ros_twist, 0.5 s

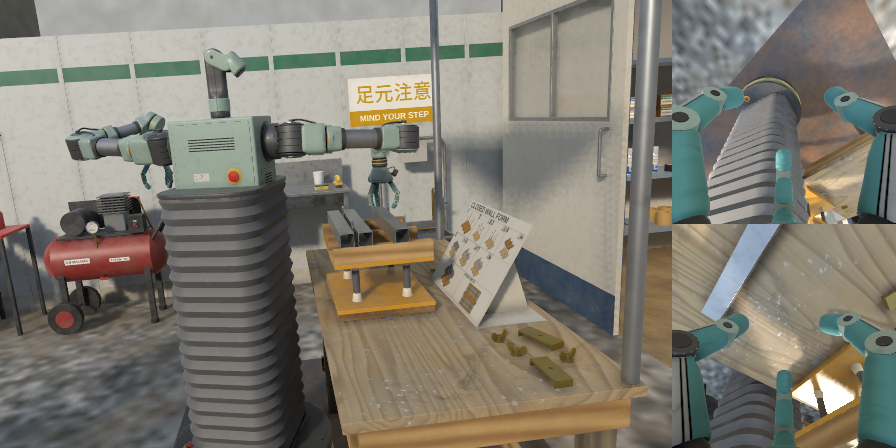R 449 -434 183, 0 0 -100, -90 -43 0, 74, tips 0 -45 146, 39 22 147, -39 23 146. L 350 423 314, 0 0 -100, 100 6 0, 84, tips 0 50 147, 43 -25 147, -43 -25 147. Base. Camera -1502 -667 537, 96 21 -21, 19 -98 -7

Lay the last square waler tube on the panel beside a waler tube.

right_twist: {linear: {x: 0.080, y: -0.009, z: -0.114}, angular: {x: 0.01, y: 0.01, z: -0.17}}
right_gripper: {position: 0.074}
right_thumb: {thumb_x: 0.000, thumb_y: 0.000, thumb_z: 0.000}
right_index: {index_x: 0.000, index_y: 0.000, index_z: 0.000}
right_middle: {middle_x: 0.000, middle_y: 0.000, middle_z: 0.000}
left_twist: {linear: {x: 0.000, y: 0.000, z: 0.000}, angular: {x: 0.00, y: 0.00, z: 0.00}}
left_gripper: {position: 0.084}
left_thumb: {thumb_x: 0.000, thumb_y: 0.000, thumb_z: 0.000}
left_index: {index_x: 0.000, index_y: 0.000, index_z: 0.000}
left_middle: {middle_x: 0.000, middle_y: 0.000, middle_z: 0.000}
cmd_vel: {linear: {x: 0.000, y: 0.000}, angular: {z: 0.000}}
